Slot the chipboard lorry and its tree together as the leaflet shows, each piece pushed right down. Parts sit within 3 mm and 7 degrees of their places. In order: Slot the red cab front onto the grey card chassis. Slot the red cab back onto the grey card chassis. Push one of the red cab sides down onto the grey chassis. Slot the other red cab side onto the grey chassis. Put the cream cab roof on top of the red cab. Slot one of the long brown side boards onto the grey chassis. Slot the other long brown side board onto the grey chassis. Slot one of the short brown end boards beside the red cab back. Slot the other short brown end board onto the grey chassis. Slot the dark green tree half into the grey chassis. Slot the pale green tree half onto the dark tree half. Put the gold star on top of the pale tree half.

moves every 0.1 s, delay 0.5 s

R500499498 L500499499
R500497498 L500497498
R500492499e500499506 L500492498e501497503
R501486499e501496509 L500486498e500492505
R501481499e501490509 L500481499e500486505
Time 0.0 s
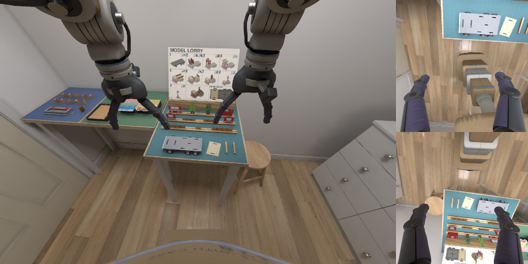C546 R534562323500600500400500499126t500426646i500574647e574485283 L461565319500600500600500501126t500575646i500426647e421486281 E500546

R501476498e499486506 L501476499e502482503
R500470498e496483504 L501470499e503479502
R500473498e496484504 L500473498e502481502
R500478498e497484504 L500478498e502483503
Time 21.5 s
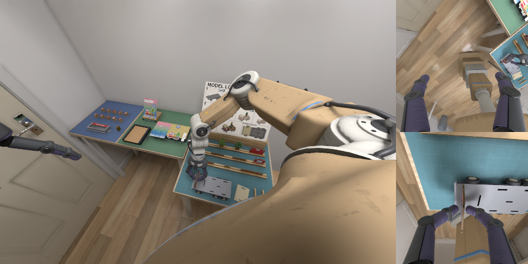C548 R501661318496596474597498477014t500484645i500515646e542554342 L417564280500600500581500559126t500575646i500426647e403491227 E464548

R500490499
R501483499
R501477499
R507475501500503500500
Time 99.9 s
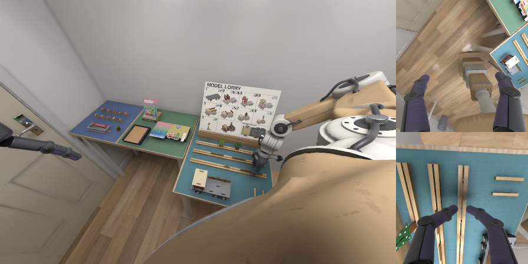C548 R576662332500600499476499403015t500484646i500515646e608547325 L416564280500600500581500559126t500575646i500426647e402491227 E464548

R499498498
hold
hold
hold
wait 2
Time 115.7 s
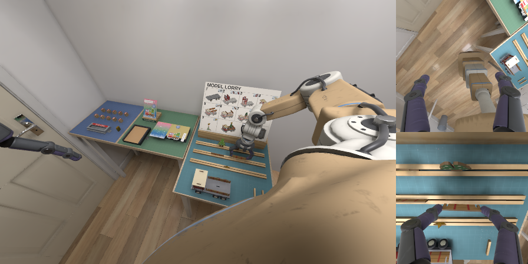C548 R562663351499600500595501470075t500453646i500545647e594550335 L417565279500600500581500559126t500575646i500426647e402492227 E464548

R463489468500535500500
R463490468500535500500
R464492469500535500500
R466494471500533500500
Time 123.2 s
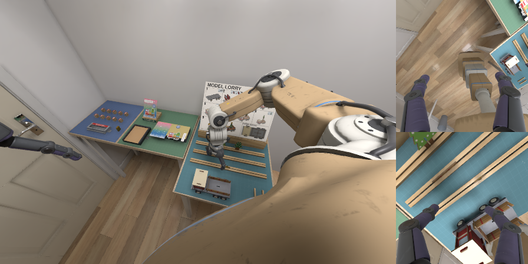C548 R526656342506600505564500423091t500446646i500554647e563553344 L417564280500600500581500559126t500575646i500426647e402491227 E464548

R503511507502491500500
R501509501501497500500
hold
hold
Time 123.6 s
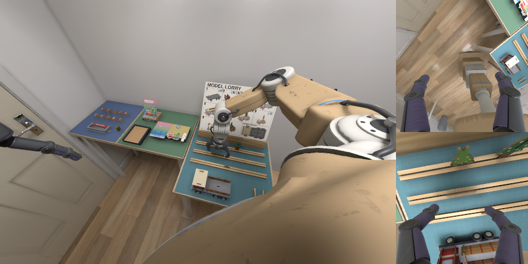C548 R531659356505599511592500461091t500446646i500554647e567551344 L417564280500600500581500559126t500575646i500426647e402491227 E464548

hold
hold
hold
hold
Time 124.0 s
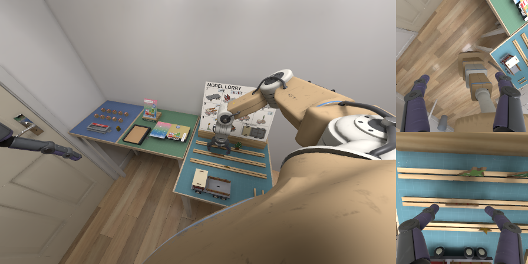C548 R532664361503599513597500476091t500446646i500554647e566554344 L417564279500600500581500559126t500575646i500426647e402491227 E464548

hold
R500504498
R500509498
R500512498
R500512499
R499508498
R500503498
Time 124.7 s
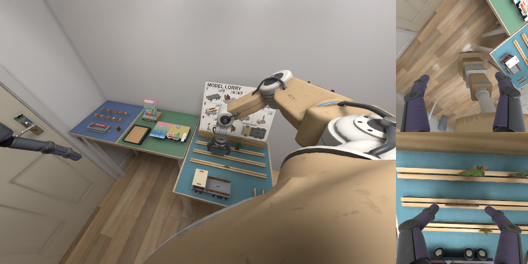C548 R532664361503599514597500476091t500446646i500554647e567554344 L417564280500600500581500559126t500575646i500426647e402491227 E464548

R500501499
R500499499
hold
hold
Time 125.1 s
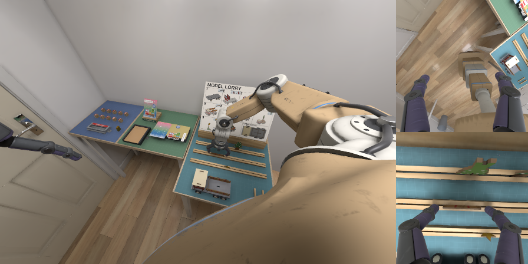C548 R532670361503599513597500476091t500446646i500554647e564558343 L417564280500600500581500559126t500575646i500426647e402491227 E464548

Rt500509500i500495500
hold
Rt500506500i500495500
Rt500500499i500495500
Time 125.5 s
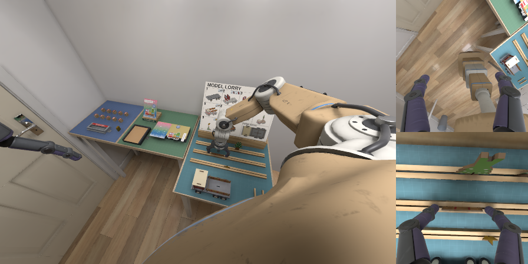C548 R532671361503599514597500476091t500446646i500554647e564558343 L417564280500600500581500559126t500575646i500426647e402491227 E464548

Rt500499500i500495500
Rt500496500i500499500
Rt500502501i500494500
Rt500510500i500485499
Rt500513499i500481498
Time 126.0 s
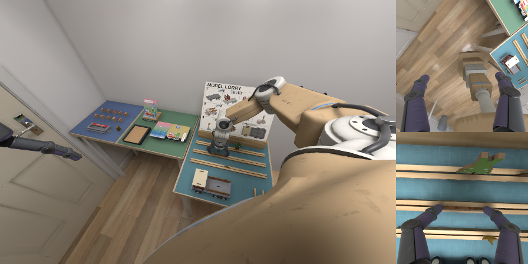C548 R532671361503599514597500476079t500454646i500549647e564558343 L417564280500600500581500559126t500575646i500426647e402491227 E464548

R500494498
R500488498t500512499i500481498e498491503
R501479496500502500500e501485504
R501474492500506499500e506485503
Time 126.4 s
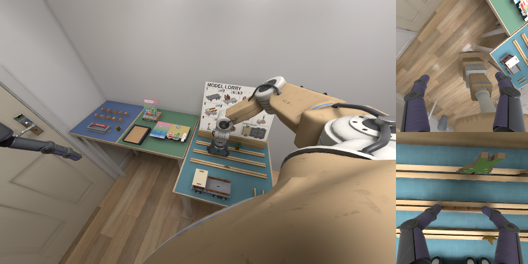C548 R532671361503599514597500476079t500451646i500546647e564558343 L417564280500600500581500559126t500575646i500426647e402491227 E464548

R502475480500516499500e508491501
R504480469500525500500e506496500
R505484462500531500500e503498500
R506487460500534499500
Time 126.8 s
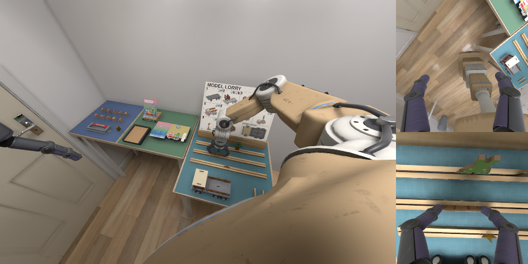C548 R532668360503599514597501476075t500453646i500545646e565554344 L417564279500600500581500559126t500575646i500426647e402491227 E464548

R505488459500534499500
R505488460500534499500
R505488460500534499500
R505490460500534499500
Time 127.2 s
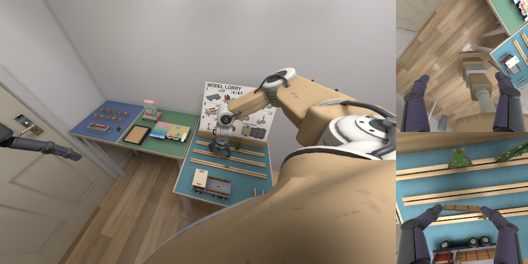C548 R533660353506599513590501456075t500453646i500544646e568552344 L417565279500600500581500559126t500575646i500426647e402491227 E464548

R506492459500535500500e490503500
R505492459500535500500e486498502
R505494463499532499500e487500501
R505497467499528499500e491504500
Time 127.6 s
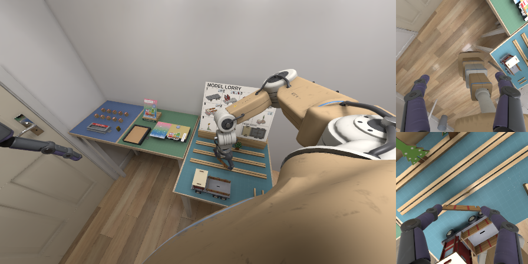C548 R536654335512599509553501415075t500453646i500544647e568554344 L417565280500600500581500559126t500575646i500426647e402491228 E464548

R504503474499522499500
R502508481500516500500
R501510490500509500500
R501508496
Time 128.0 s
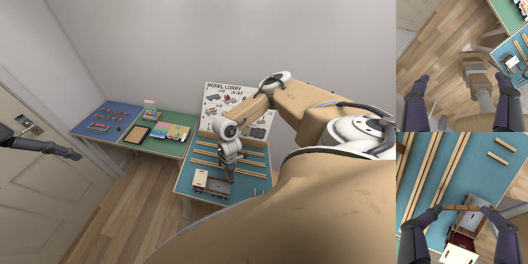C548 R539652320514599503512501401075t500453646i500544647e564554344 L417565280500600500581500559126t500575646i500426647e402492228 E464548

R501504498
hold
hold
hold
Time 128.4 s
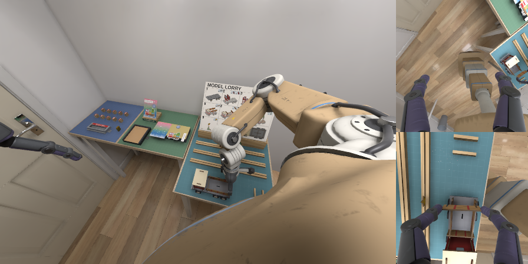C548 R540654309515599497478501403075t500453646i500544647e562559343 L417565280500600500581500559126t500575646i500426647e402491228 E464548

hold
hold
hold
R499499499
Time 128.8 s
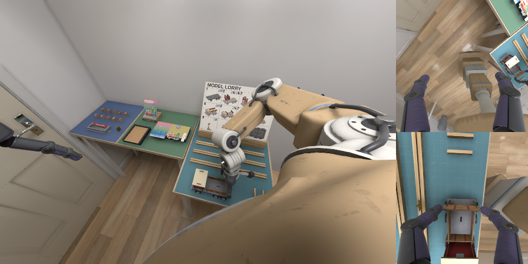C548 R541655308515599497477500403075t500453646i500544647e562559343 L417565280500600500581500559126t500575646i500426647e402491228 E464548

R499500499501500502500
R499501498
R501503498
R501505498
R500505499
R499504499
R500504499
R500504499
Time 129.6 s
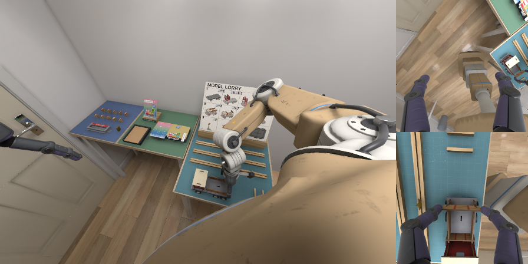C548 R540656308513599497477501403075t500453646i500544647e563560343 L417565280500600500581500559126t500575646i500426647e402491228 E464548

R500503499
R500503498
R500504498
R500504499
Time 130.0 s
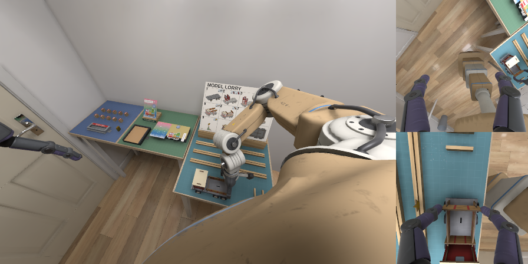C548 R540658308513599497477501403075t500453646i500544647e563561342 L417565280500600500581500559126t500575646i500426647e402491228 E464548

R500503499
R500503498
R500502498
R500501499
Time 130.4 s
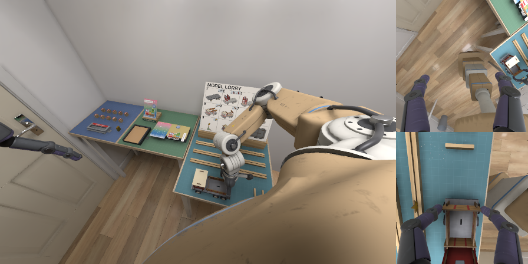C548 R540661308513599497477501403075t500453646i500544647e563563342 L417565280500600500581500559126t500575646i500426647e402491228 E464548

hold
R500500499
R500500499
R500500499
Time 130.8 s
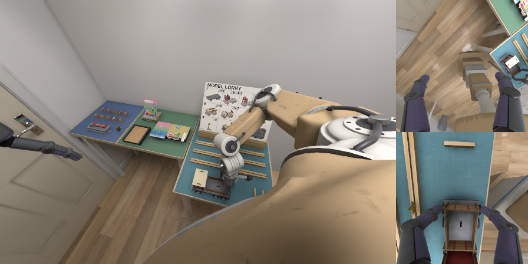C548 R540663308513599497477501403075t500453646i500544647e563564341 L417565280500600500581500559126t500575646i500426647e402491228 E464548

hold
hold
Rt500506500i500491500
Rt500500501i500500501
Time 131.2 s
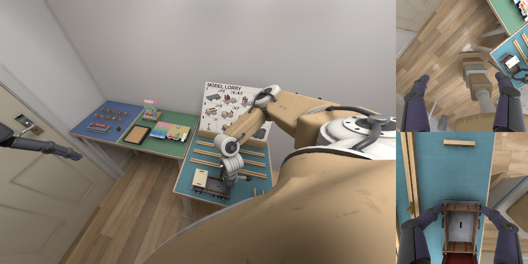C548 R540664308513599497477501403075t500453646i500544646e563564341 L417565280500600500581500559126t500575646i500426647e402491228 E464548

Rt500498500i500502500
Rt500496500i500504500
Rt500494500i500507500
Ri500506500
Rt500498500
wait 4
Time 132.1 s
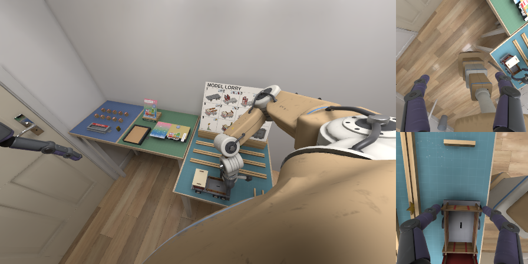C548 R540664308513599497477501403087t500447646i500551647e563564341 L417565280500600500581500559126t500575646i500426647e402491228 E464548

hold
R500498498
R500496498
R500493499
R500491499
R500491499
R500492499
R500493499
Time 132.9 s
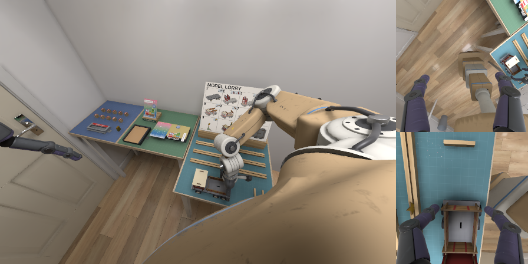C548 R540664308513599497477501403089t500447646i500553647e563564341 L417565280500600500581500559126t500575646i500426647e402491228 E464548

hold
hold
hold
R501496501500500501500t500514500i500489500
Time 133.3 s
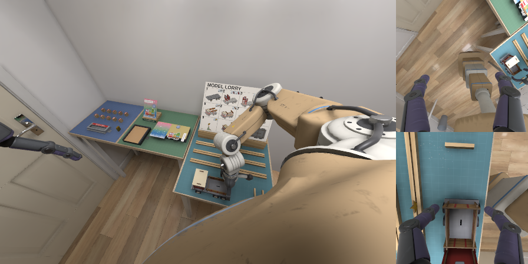C548 R540661308513599498477501403089t500447646i500553647e563563341 L417565280500600500581500559126t500575646i500426647e402491228 E464548

R503492506
R507490516501500501500i500489500
R511490527501500502500i500488500
R515489538i500488500
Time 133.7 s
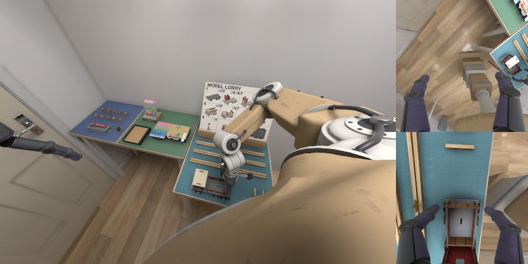C548 R540660309513599497477501403089t500447646i500553647e563562342 L417565280500600500581500559126t500575646i500426647e402491228 E464548

R519488545501500503500t500507500i500488500
R520487547501500503500t500512500i500488500
R521487550501500503500t500512500i500487500
R519487549501500503500t500513500i500487500
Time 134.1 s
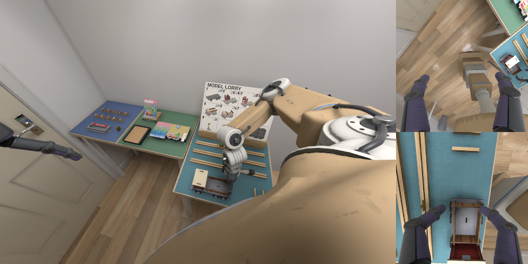C548 R542657314512599498477501403065t500460646i500541647e568559342 L417565280500600500581500559126t500575646i500426647e402491228 E464548

R519487549501500503500t500513500i500494500e517485494
R519487548501500503500t500506500i500495500
R520487548501500503500t500501499i500497499
R519488545501500502500t500504498i500491497
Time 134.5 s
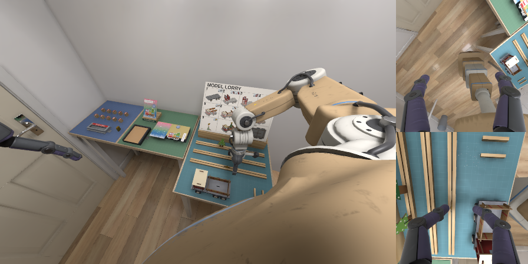C548 R550652333508600498477500403041t500469646i500527647e584550340 L417565280500600500581500559126t500575646i500426647e402492228 E464548

R516491538501500502500t500501500i500499500
R512498529t500504499i500495498
R507506519502500501500t500507498i500491497
R504509510t500501501i500502501
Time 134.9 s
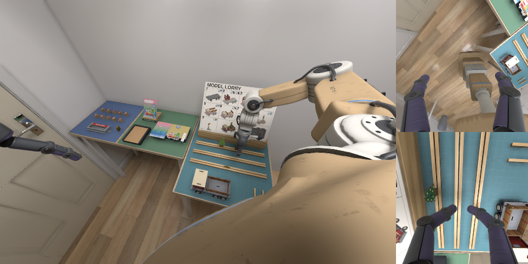C548 R558647354503600499476499403019t500481646i500517647e593544337 L417565280500600500581500559126t500575646i500426647e402492227 E464548

R502507502501500500500
R500503498
hold
Rt500499500
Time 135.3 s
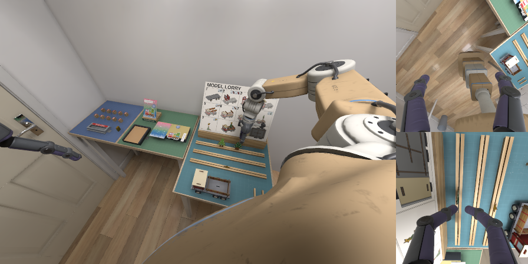C548 R564647370500600499476499403007t500486645i500510644e592544337 L417565279500600500581500559126t500575646i500426647e402491227 E464548

Ri500501500
hold
hold
hold
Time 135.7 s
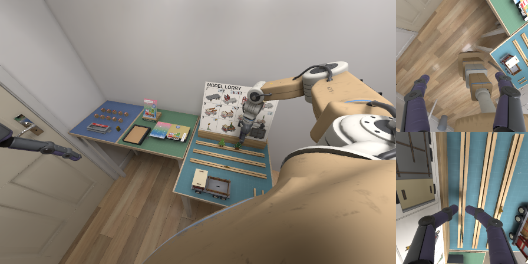C548 R564649371500600500476500403013t500485646i500514647e592545338 L417565279500600500581500559126t500575646i500426647e402491227 E464548

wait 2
R500503498
R500509498
R500514498
R501516499
R500517498
R500517498
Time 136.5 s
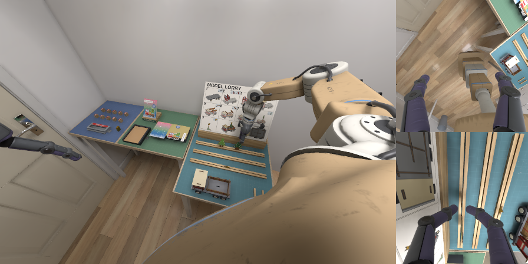C548 R564650371500600500476500403015t500484646i500515647e591545338 L417565279500600500581500559126t500575646i500426647e402491227 E464548

R500517498
R500515499
R499510499
R500505498
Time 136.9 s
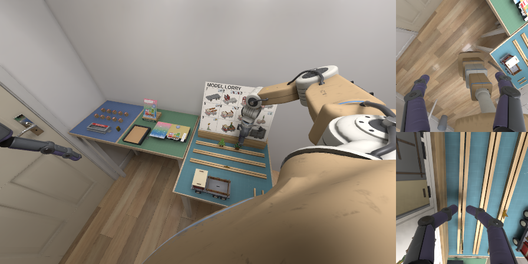C548 R565656371500600500476500403015t500484646i500515647e589548338 L417565279500600500581500559126t500575646i500426647e402491227 E464548

hold
hold
hold
hold
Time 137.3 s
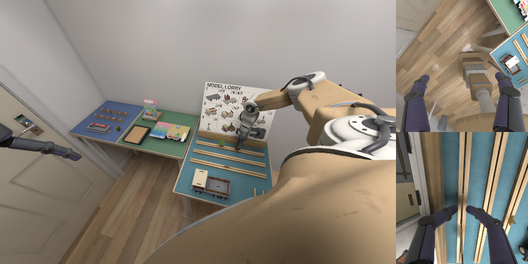C548 R565664371500600500476500403015t500484646i500515647e586553339 L417565279500600500581500559126t500575646i500426647e402491227 E464548

Rt500506500i500495500
hold
Rt500506500i500495500
Rt500506500i500495500
Rt500506500i500495500
Ri500495500
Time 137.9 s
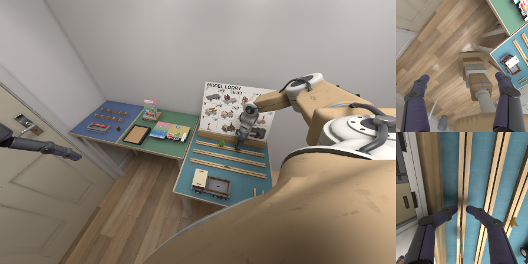C548 R565665371500600500476500403015t500484646i500515647e585554339 L417565279500600500581500559126t500575646i500426647e402491227 E464548

Rt500504497i500493496
Rt500509495i500485492
R499498499t500513493i500480489
R499493499i500482491
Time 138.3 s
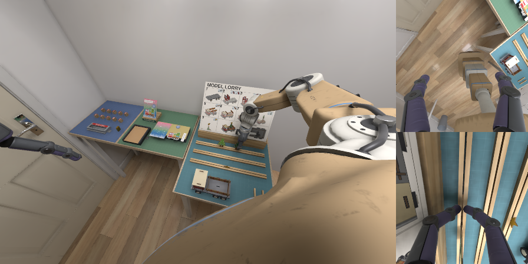C548 R565665371500600500476500403002t500491646i500510647e585554339 L417565279500600500581500559126t500575646i500426647e402491227 E464548

R499487498i500482491
R499479495
R496475491
R487477478e507486500
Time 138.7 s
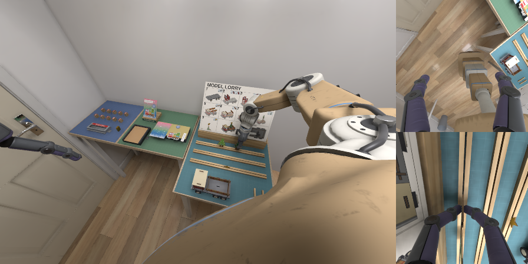C548 R565665371500600500476500403000t500493646i500508646e585554339 L417565279500600500581500559126t500575646i500426647e402491227 E464548

R478482464499500500500e506489499
R473486455
R472489452
R471490451
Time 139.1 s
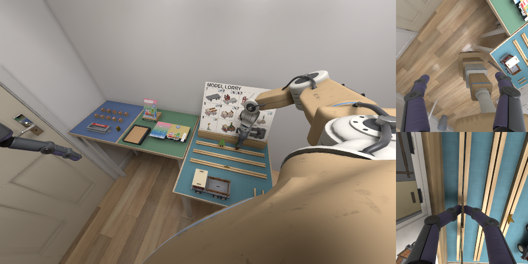C548 R564660371500600500476500403000t500494646i500508646e588551338 L417565279500600500581500559126t500575646i500426647e402491227 E464548

R471490451
R471490451
R471490451498500501500
R470491451e469506511
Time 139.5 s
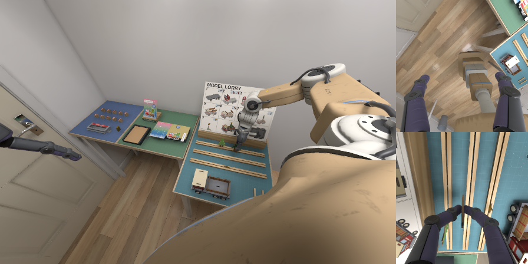C548 R555652356500600500476500403000t500494646i500508646e592546337 L417564279500600500581500559126t500575646i500426647e402491227 E464548

R471493452e462506513
R474499456499499500500
R478507462
R484514472499500500500
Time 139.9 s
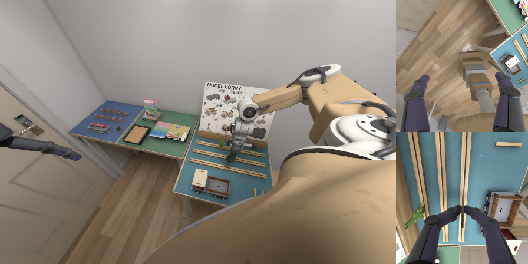C548 R543648336500600500477500403000t500494646i500508646e586548340 L417564280500600500581500559126t500575646i500426647e402491227 E464548

R491518484
R497515493
R500510497
R500504499
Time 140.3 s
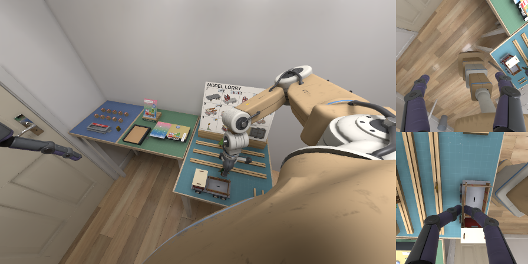C548 R532647317499600499478498403000t500494646i500508646e570553344 L417565280500600500581500559126t500575646i500426647e402491228 E464548

hold
hold
hold
hold
